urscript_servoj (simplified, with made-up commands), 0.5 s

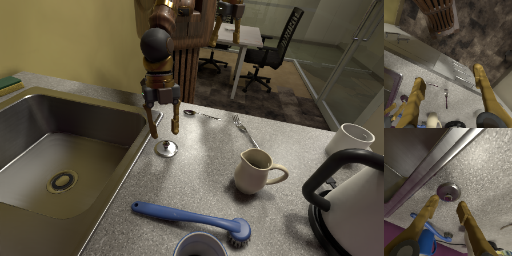R joints 109 -12 -36 78 -111 35 136, 601 -340 972, 28 -6 -96, 18 98 -1, 40. L joints 114 13 73 102 110 75 -97, 404 1 1119, 0 0 -100, 0 100 0, 100. Torso joints 514. Camera 952 -508 1309, -62 46 -64, 53 84 8
right: servoj([1.8962, -0.2180, -0.6234, 1.3613, -1.9373, 0.6196, 2.3741])
right: rq_move(152)
left: servoj([1.9870, 0.2301, 1.2665, 1.7845, 1.9214, 1.3019, -1.6958])
left: rq_move(0)
set_torso([0.514])

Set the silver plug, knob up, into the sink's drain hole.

right: servoj([1.7876, -0.1929, -0.6364, 1.2423, -1.9302, 0.6052, 2.4126])
